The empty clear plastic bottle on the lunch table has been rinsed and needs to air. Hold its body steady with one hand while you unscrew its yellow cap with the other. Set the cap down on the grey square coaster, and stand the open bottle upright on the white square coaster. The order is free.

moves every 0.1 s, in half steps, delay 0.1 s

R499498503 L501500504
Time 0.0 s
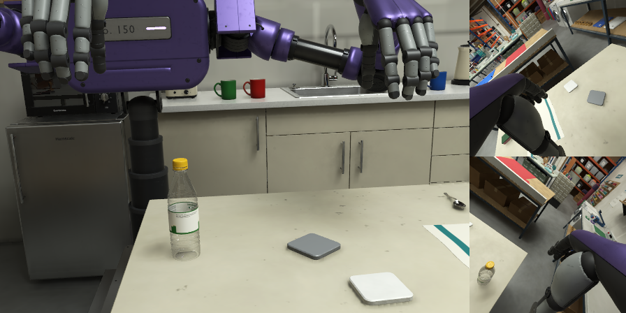C514 R424510485500600500506500400168t526482716i537682718m507683719r478684713l451681680e304463541 L584528525501600500494500600168t526519716i537317718m507317719r478316713l451319680e618528650

R499500503
Re505510497 L501502504e493502483
Re505506497 Le493498486
Re503502498 Le492494488
Re503500498 Le491492489
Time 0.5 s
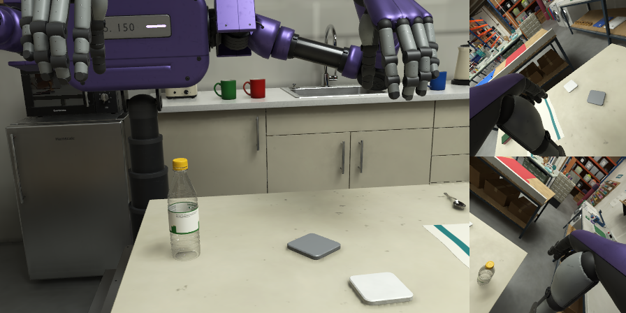C514 R424510485500600500506500400168t526482716i537682718m507683719r478684713l451681680e304463541 L584528525500600500494500600168t526519716i537317718m507317719r478316713l451319680e618527651

Re502496499 Le490488492
Re502494499 Le491484494
Re502494499 Le491484494
Re502494499 Le488484493
Re502492499 Le489482495
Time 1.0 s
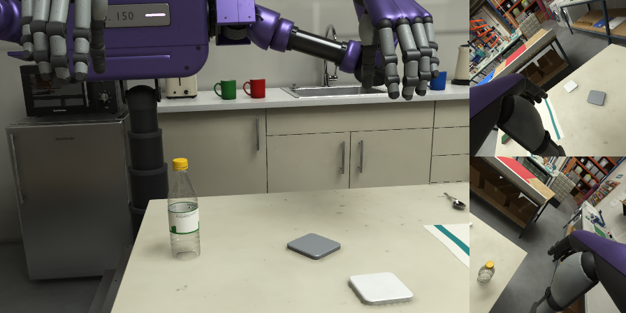C514 R424510485500600500506500400168t526482716i537682718m507683719r478684713l451681680e303458541 L584529525500600500494500600168t526519716i537317718m507317719r478316713l451319680e617524654

Re502494499 Le489480495
Re502492499 Le488480493
Re502492499 Le488480493
Re503494498 Le491482489
R501498504e504498499 L501498504e494484487
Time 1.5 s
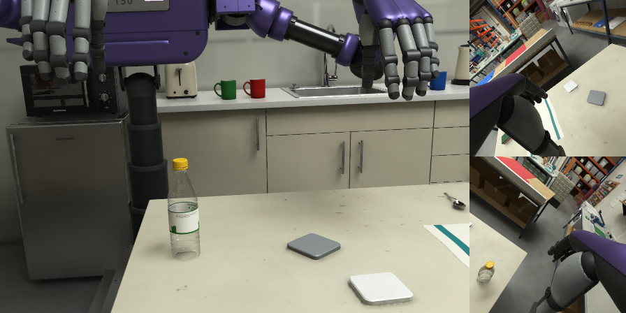C514 R424510485500600500506500400168t526482716i537682718m507683719r478684713l451681680e302453541 L584529525500600500494500600168t526519716i537317718m507317719r478316713l451319680e614519659

Re506502498 Le494488484
L499496503
Re506506498 Le495494479
hold
L501496504
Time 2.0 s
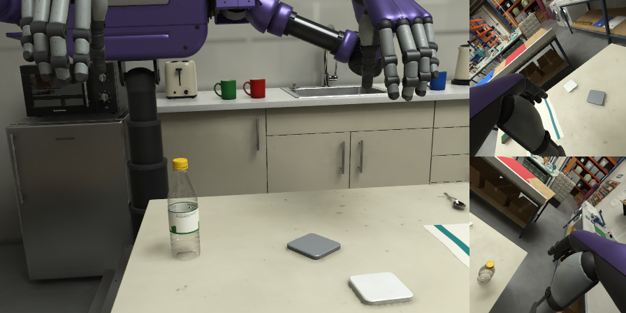C514 R424510485500600500506500400168t526482716i537682718m507683719r478684713l451681680e301450541 L584529525501600500494500600168t526519716i537317718m507317719r478316713l451319680e613517660

hold
hold
hold
hold
Li502500500m501500500r500518502l500504502
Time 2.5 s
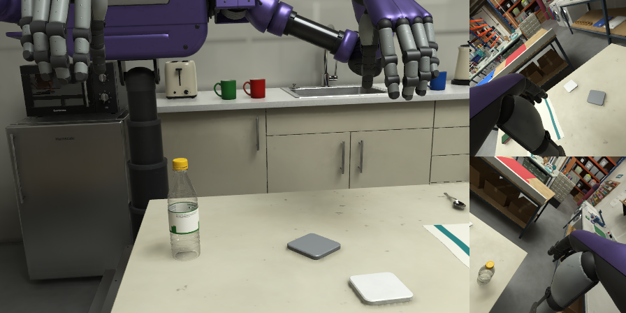C514 R424510485500600500506500400168t526482716i537682718m507683719r478684713l451681680e301450541 L584528525501600500494500600168t526519716i537317718m507317719r478316713l451319680e613517661

Li503500500m502500500r501572489l503539511
Li504500500m503500500r503603448l510593492
Lm503500500r504588407l513606444
Lr503540419l507565419
Lr502507457l503518436
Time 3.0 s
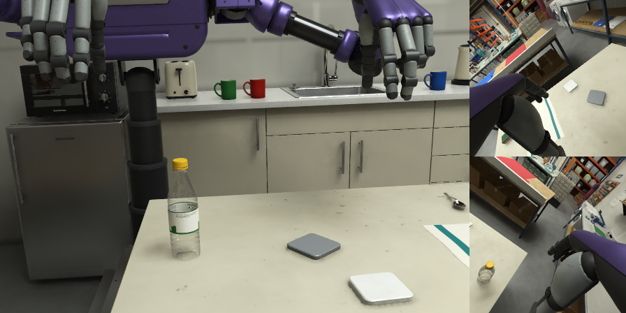C514 R424510485500600500506500400168t526482716i537682718m507683719r478684713l451681680e301450541 L584528525501600500494500600168t526519716i541318718m510317719r482429641l462429651e613516660

Ll500499478
Rt500501500i500499500m500499500r500499500l500499500 Lt500499500i500502501m500501500r501500496l501500491
R501502504499500498500t500509501i500491501m500491500r500491500l500494504 L497500502500504500500t500491502i500512501m500509500r500500498
R501508504498502494500t500512501i500486501m500488500r500488500l500492504 L491500501500508500500t500486502i500515501m500512500
R502522506497504485500t500515501i500486500m500488500r500488500 L482500498500514500500t500486501m500512500
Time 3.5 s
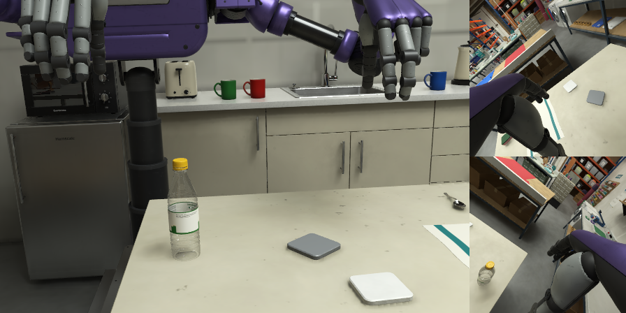C514 R424510485501600499506499400163t526487717i537676719m507678719r478678713l451677682e301450541 L584529525501600501496499600164t526515717i541326720m511322719r483430616l462432605e613516660

R502540506498506475500t500513500i500488500m500488500r500488500 L471500493498524501500i501510499m500512500
R500552507496506469500t500513500i500488500m500488500r500488500l500499501 L461502488498532501500i501511500m500512500
R501558509495506465500t500513500i500487500m500488500r500488500l500498501 L455502487498536501500i500512500m500512500
R502562511496508462500t500506500i500489500m500488500r500488500l500496502e434596520 L455504487498536501500t500498498i500513500m500512500
R502564511496508462500t500505500i500495500m500495500r500495500l501493503 L455502487497536502500t500490500i500512500m500512500
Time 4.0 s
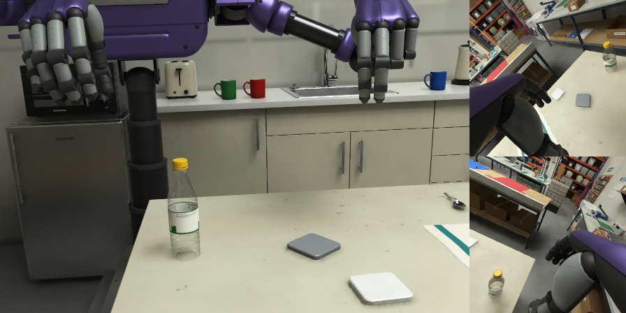C514 R427522486525597494500494400121t526509718i537654719m507658719r478659713l451671685e289465543 L575530522501600502523498597133t526503718i542345719m511342719r483430616l462432604e613515655

R504564509497508463500t500504500i500498500m500495500r500495500l500496502 L455502487497536502500t500488500i500512500m500512500
R504566509497508463500t499500500m500499500r500497500l500494503 L455502487497536502500t500489500i500512500m500512500
R504566509497508463500t500505500i500496500m500497500l500488504 L454504485498536504500t500489500i500512500m500512500
R505568511496508462500t500502500i500499500m500497500l500499500e458610545 L452504486498536504500t500489500i500512500m500512500
R506566508496510462500t500506500i500497500m500498500l501496501e461610550 L454504485497536502500t500489500i500511500m500512500
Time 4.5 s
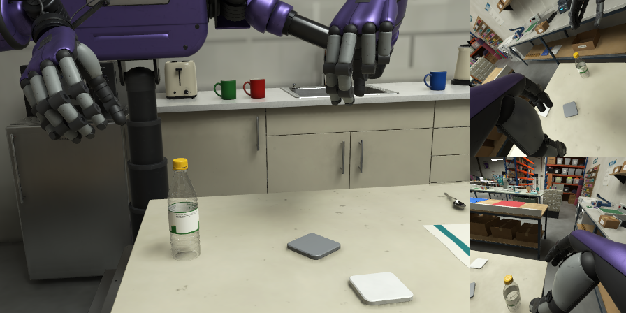C514 R430538487555583488490492401111t526513718i537649719m507652719r478652713l451658690e274491552 L563531517502600502555498583097t526486718i542365719m511361719r483430616l462432604e610516644

R505568511496510462500t500499500i500502500m500499500l500496501e472614555 L454502485497536502500t500489500i500505500m500511500
R505566511496508462500t500499500e481616561 L455502487497534502500t500489500i500504500m500505500
R507568510496510462500i500502500e486610562 L455502487498534504500t500489500m500503500
R507566510495510465500e494600559 L455502487498534504500t500489500
R507564510497510466500e504602563 L459502486498532501500t500498500i500502500m500503500r500500499
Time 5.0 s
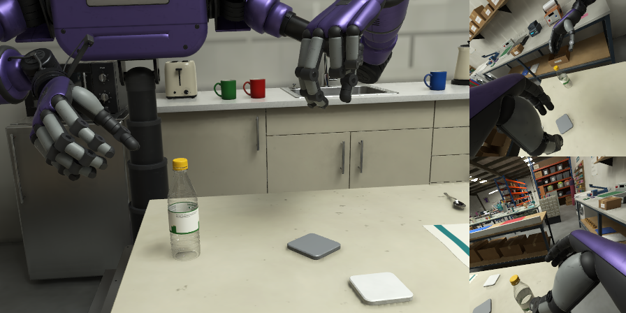C514 R433554489578560480481493402110t526514718i537650719m507650719r478651713l452654691e266518567 L550532513501600501580499560069t526469718i542374719m511373719r483430616l462432604e604518630

R507560510497510466500e512608569 L461504488498530501500t500499500i499500500m500501500r500499500
R506558508495510467500 L462502490498528501500t500498500i500501500
R507558510496510469500 L463502488498528501500t500489498i500504499m500503499r500499497l501499497
R508556509496510469500 L463500488498528501500t500496500i500499500m500499500r499500500l501500500e463494434
R510556508496510469500 L463500488500528500500i500498500r500500501e471480440
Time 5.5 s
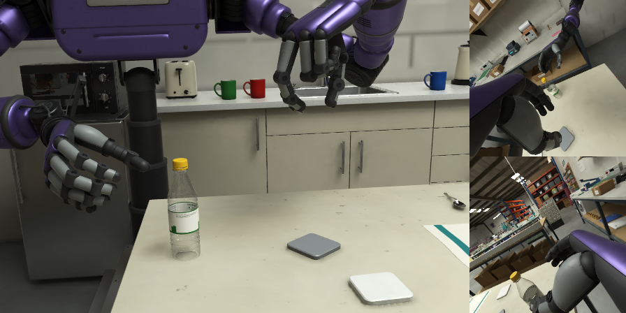C514 R437567490590535474474495404110t526514718i537650719m507650719r478651713l452654691e267544586 L540533509501600500594499534058t527460717i541377719m511376719r483429614l463431603e597519616

R507556507497510471500 L464502490500526500500e475476445
R506550508497510473500 L470500491498524501500e474482450
R504542507497510478500 L477500494497518502500e479482458
R504528507500510486500 L483500497498512501500e487482470
R502516503502510492500e550542541 L490498499498506501500e492486477
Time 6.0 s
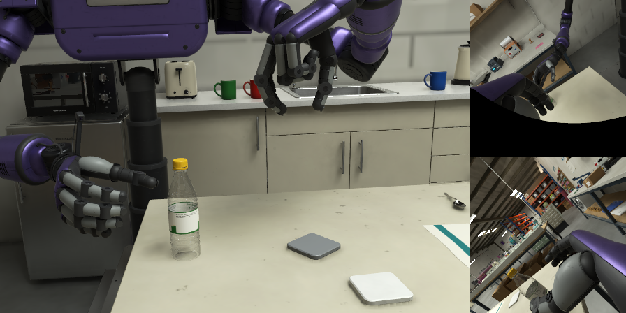C514 R439578491594513470470498405110t526514718i537650719m507650719r478651713l452654691e278568610 L532534506502600501599498511062t526462718i541374719m511374719r483429616l463432604e593514606

Le491494482
R499502503502504499500
hold
hold
hold
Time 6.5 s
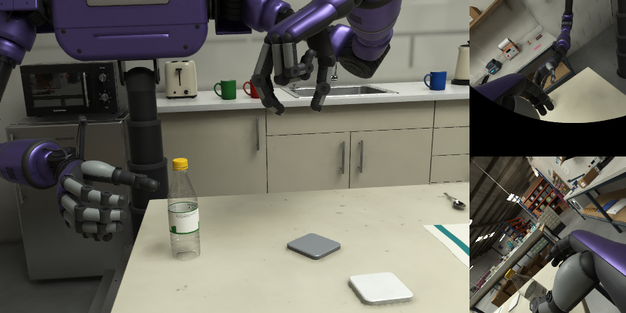C514 R439580491594511467466500406110t526514718i537650719m507650719r478651713l452654691e283573616 L531534506501600500600499509062t526462718i541374719m511374719r483429616l463432604e594511606

hold
L501496504
hold
hold
hold
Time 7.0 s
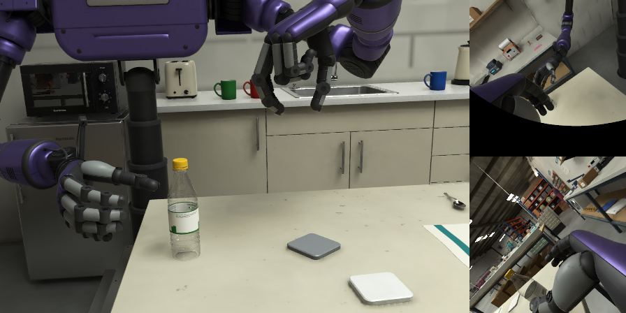C514 R439580491594511466466500406110t526514718i537650719m507650719r478651713l452654691e283573616 L531534506501600500600499510062t526462718i541374719m511374719r483429616l463432604e594512606

R509498499t500505500i500495500m500495500r500495500l500495500 L493498500500506500500
R519498497e538512496 L486500497500512500500
R537500490t500505500i500495500m500495500r500495500l500495500e565524507 L474502493500520500500e469486451
R550502485t500504500i500495500m500495500r500495500l500495500e588530513 L464504490500528500500e468470442
R562502480t500504500i500495500m500495500r500495500l500495500e604530512 L459504486500532500500e465456434
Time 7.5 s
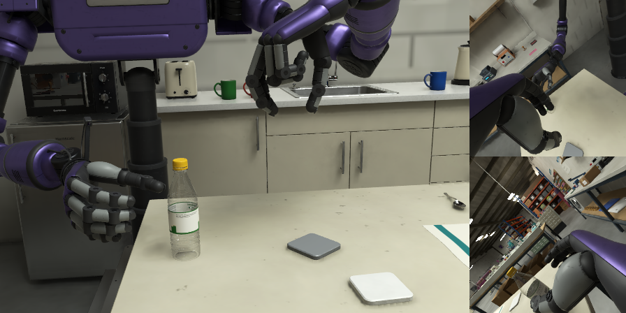C514 R444580489594511467467500406100t526519718i537645719m507645719r478646713l452648691e289576618 L527535505501600500600499498062t526462718i541374719m511374719r483429616l463432604e592511602

R564504481t500504500i500495500m500495500r500495500l500496500e602522501 L456504484500534500500e456460431
R563504482t500504500i500495500m500495500r500495500l500496500e590512487 L454504485498536501500e452462429
R557500484t500504500i500495500m500495500r500495500l500495500e578502479 L452504486498538501500e451454431
R547500488t500504500i500495500m500495500r500495500e564498476 L454504485498536501500e450446433
R537500490t500504500i500495500m500495500r500495500l500496500e550496478 L454504485498536501500e447444432
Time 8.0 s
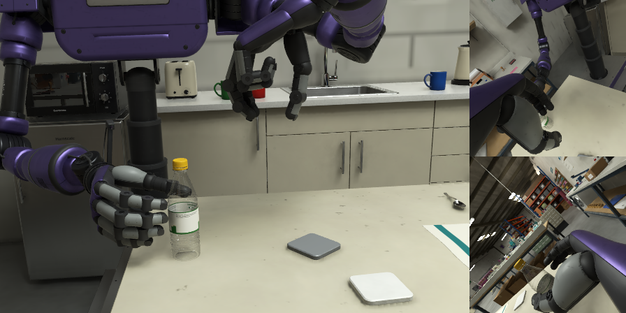C514 R461581484594510468468499405086t527525718i537637719m507637719r478638713l452640691e310581619 L515537500501600501593500464062t526462718i541374719m511374719r483429616l463432604e585499589

R524502493t500504500i500495500m500495500r500495500l500495500e537496480 L454504485498536501500e441446434
R515498497t500504500i500495500m500495500r500495500e525494483 L454504485497534499500e437446434
Rt500504500i500495500m500495500r500495500l500495500e515494483 L451504485497534499500e429446434
Rt500504500i500495500m500495500r500495500l500495500 L452504486497536499500e422448434
Rt500504500i500495500m500495500r500495500l500495500 L454504485497536499500e419444436
